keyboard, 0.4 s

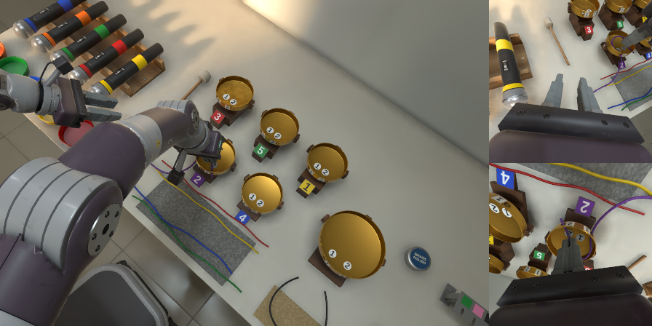R -15 678 312, 26 96 14, -95 22 23, 3. L -251 641 402, 71 65 27, 36 -1 -93, 30. Camera 749, 9 91 40, 100 -10 0

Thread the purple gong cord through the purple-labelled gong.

R> f6 s12 x3
